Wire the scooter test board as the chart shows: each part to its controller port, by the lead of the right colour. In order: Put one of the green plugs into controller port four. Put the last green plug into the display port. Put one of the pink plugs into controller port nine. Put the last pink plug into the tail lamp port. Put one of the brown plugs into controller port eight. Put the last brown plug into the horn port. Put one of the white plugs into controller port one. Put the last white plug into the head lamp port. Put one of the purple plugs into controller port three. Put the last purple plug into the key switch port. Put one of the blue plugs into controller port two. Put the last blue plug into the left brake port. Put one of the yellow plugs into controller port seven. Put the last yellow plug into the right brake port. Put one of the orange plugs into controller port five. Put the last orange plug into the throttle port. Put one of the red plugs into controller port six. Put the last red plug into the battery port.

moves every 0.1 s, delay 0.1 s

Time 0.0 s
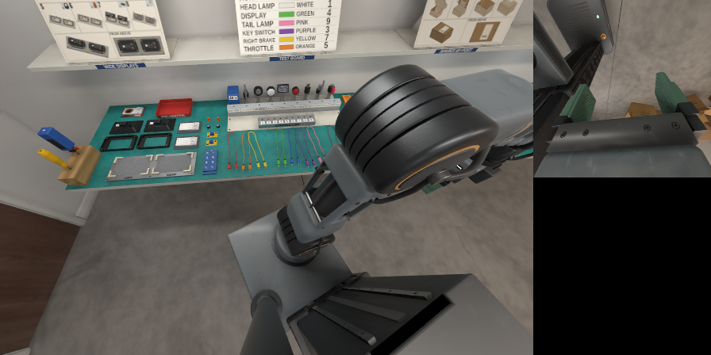C560 R610601309500600500590500544094e532531284 E473560

hold
E500490
E500465
E500435
E500415
E500416
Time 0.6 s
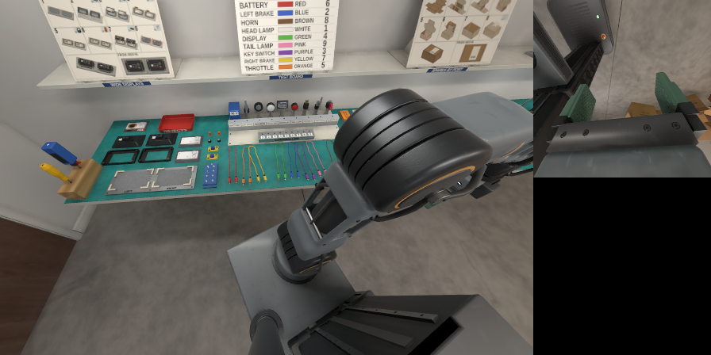C553 R610603307500600500590500544094e532533282 E473554

E500439
hold
hold
hold
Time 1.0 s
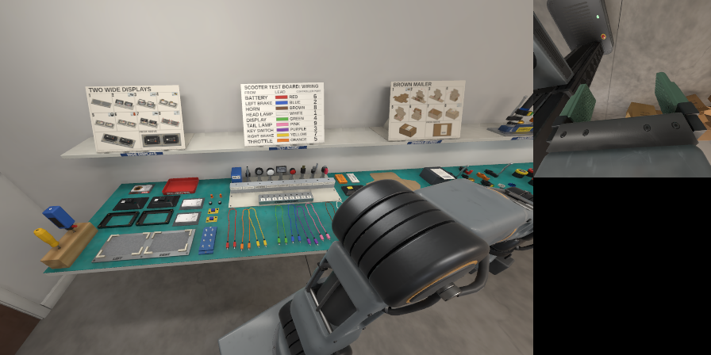C537 R610608303500600500590500545094e532539278 E473537

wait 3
E501501
E514510
E542530
E573551
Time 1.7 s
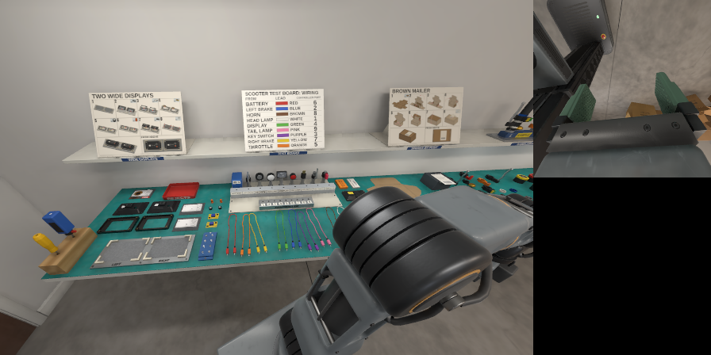C536 R611608302500600500590500544094e532539278 E474536

E593566
E591564
E567548
hold
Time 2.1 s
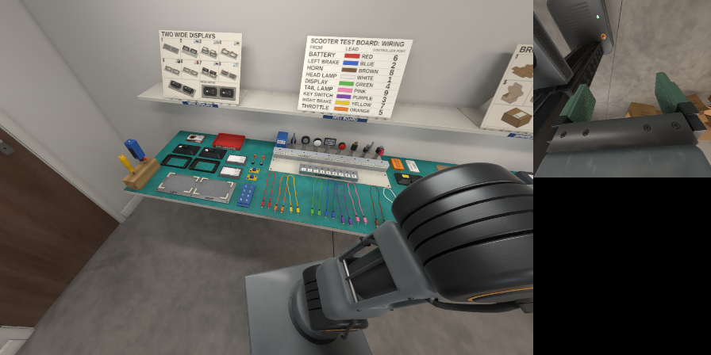C549 R628604265500600500599500512094e546534267 E492550

hold
hold
hold
hold
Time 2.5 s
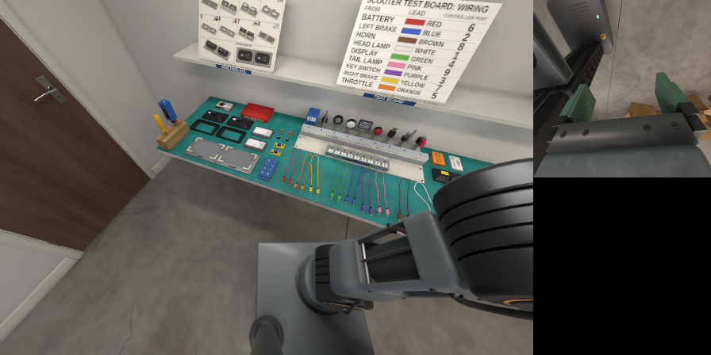C555 R631602249500600501600500499094e550533262 E500555

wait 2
B502500496
B506500487
B511500474
B516499461
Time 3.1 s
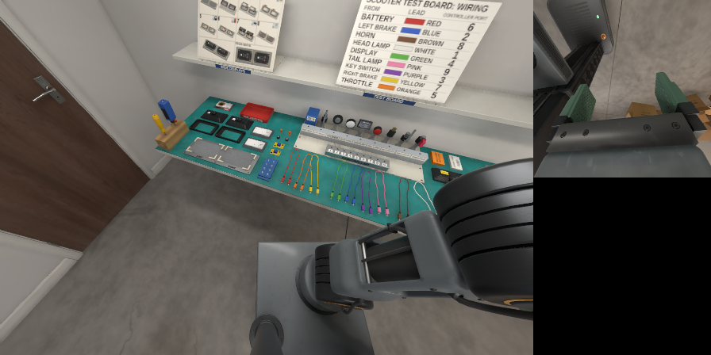C555 R631602249500600501600500499094e550533262 E500555

R500500500 B521499449
B525499440
R500500500 B529498433
B532498426
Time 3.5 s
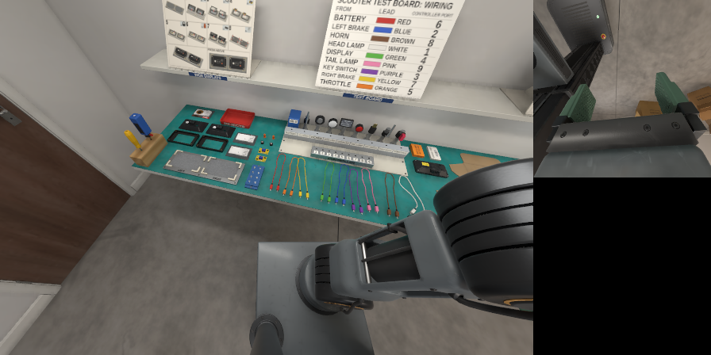C555 R631602249500600501600500499094e550533262 E500555

B533498422
B534497420
B535497418
R500500500 B535497421
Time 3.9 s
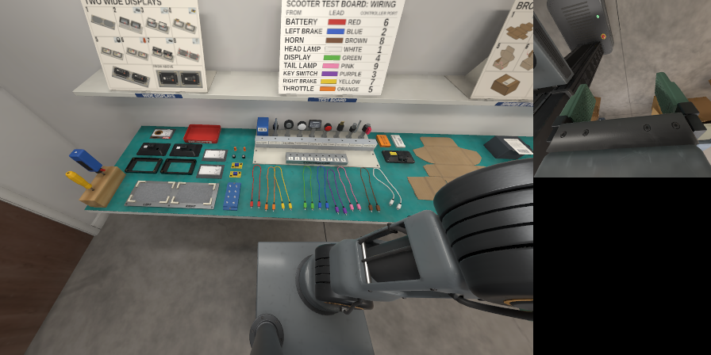C555 R631602249500600501600500499094e550533262 E500555

B533498426
B530498431
B527498438
B523499446
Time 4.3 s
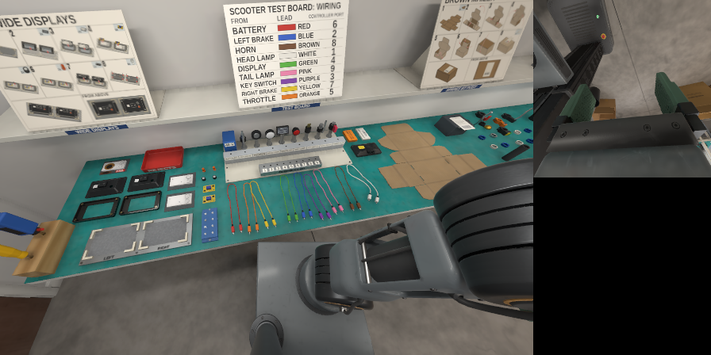C555 R631602249500600501600500499094e550533262 E500555

B519499458
R500500500 B513499470
B508499481
hold
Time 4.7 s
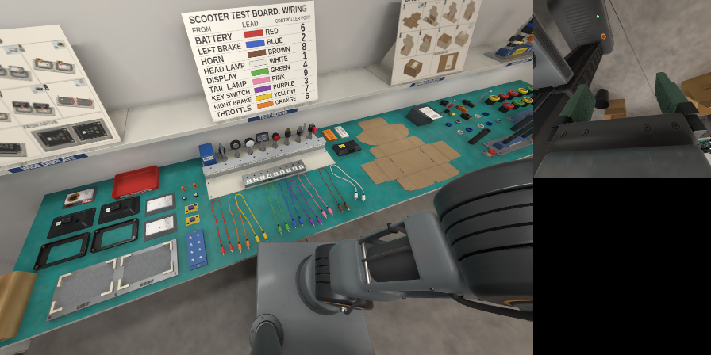C555 R631602249500600500600500499094e550533262 E500555

R500500500
hold
hold
R497502503498500500460
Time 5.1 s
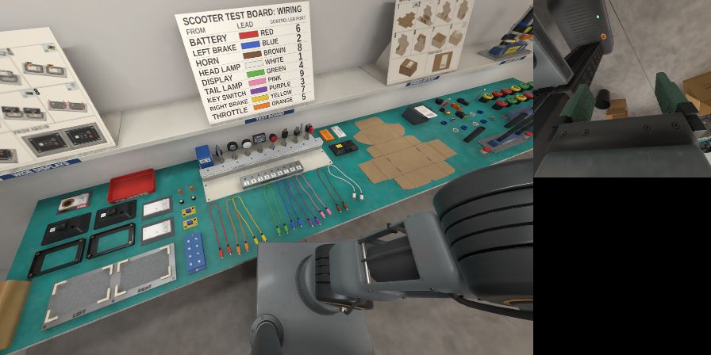C555 R631602249500600501600500499094e550533262 E500555

R494504507496499499460
R487509514493499499460
R479513522489498500460
R471518530485497500460
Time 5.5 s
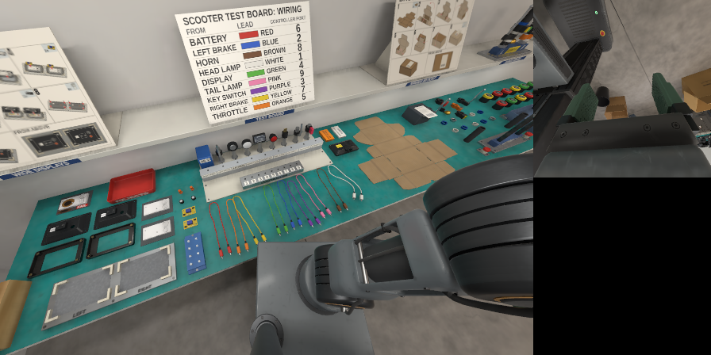C555 R628604252501600495600499500081e547532263 E500555

R466522536482497500500
R461525539481497499500
R458526540481496499500
R455526540482497499500
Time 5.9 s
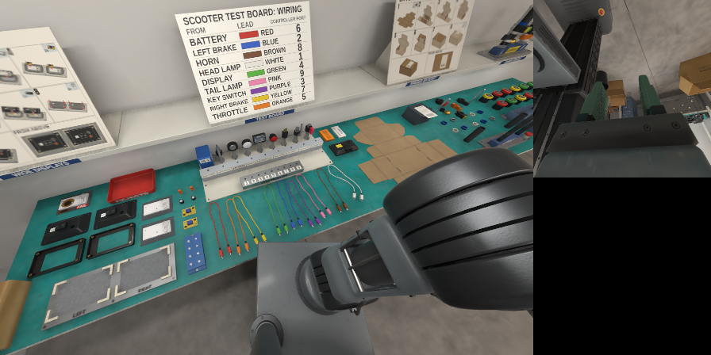C555 R615613266501596471600500504045e538532263 E500555

R452526538483498499500
R450526535484499499500
R447526533484499500500
R446525531484498500500
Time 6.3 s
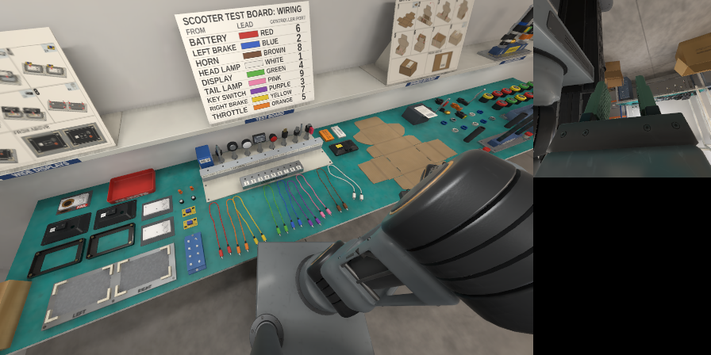C555 R595624282505585447600499508041e540532264 E500555

R444525529483496499500
R443525527483494499500
R444527525484492499500
R445530524488492499500
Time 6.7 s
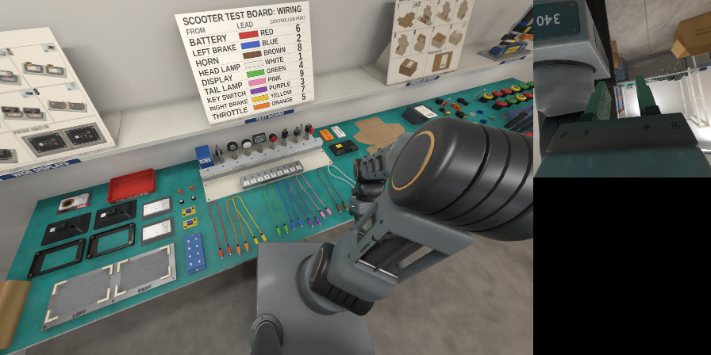C555 R573634294512569429599499515041e546534280 E500555

R446534523491492499500
R446537522494494500500
R447539521497495501500
R448540520499497501500
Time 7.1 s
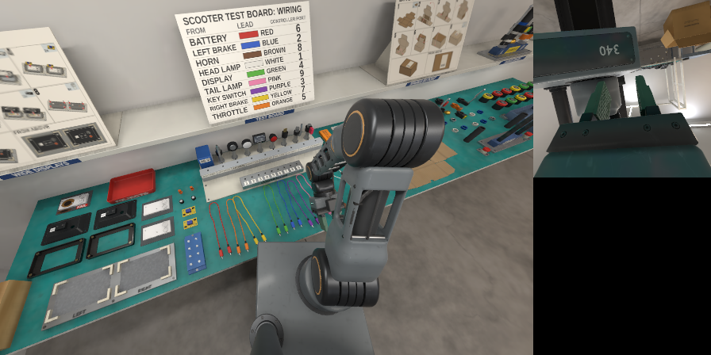C555 R551647303523557421596499528041e540543304 E500555

R449541520500498501500
R452540519500499501500
R456539517501499502500
R466536513
